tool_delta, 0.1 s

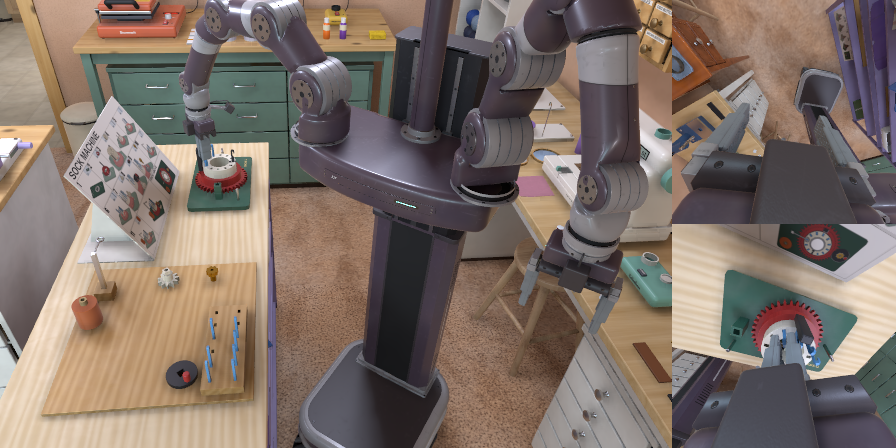R -364 795 1332, 0 100 0, -58 0 82, 10. L 358 583 546, 0 100 0, -85 0 53, 94. Base. Camera 1738, 2 62 79, 100 -3 0

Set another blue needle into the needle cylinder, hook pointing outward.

R500500477 L500500500500500500500 B500500500
